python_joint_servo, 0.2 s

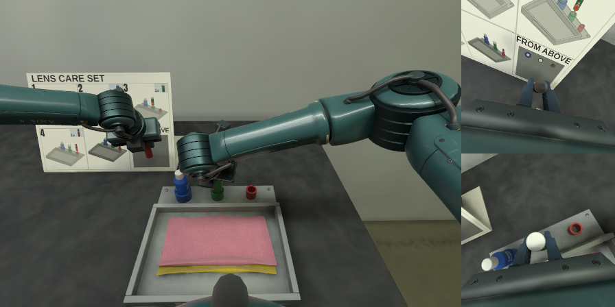R joints 95 3 -109 94 -121 80 -70, 499 34 91, 56 -10 -82, -20 -98 -1, 27. L joints 110 42 -124 101 -117 57 -97, 582 236 126, 56 11 -82, 20 -98 0, 18. Torso joints 422. Base. Head 0 41. Camera 114 0 498, 75 0 -66, 0 -100 0
right.servo_j([1.654, 0.061, -1.896, 1.647, -2.117, 1.403, -1.223])
right.gripper.move(0.027)
left.servo_j([1.917, 0.727, -2.167, 1.770, -2.037, 0.996, -1.693])
left.gripper.move(0.018)
torso.move(0.422)
base.move(0.000, 0.000, 0.000)
head.move(-0.001, 0.716)

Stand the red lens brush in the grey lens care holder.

right.servo_j([1.644, 0.059, -1.905, 1.645, -2.127, 1.397, -1.217])
right.gripper.move(0.000)
left.gripper.move(0.000)
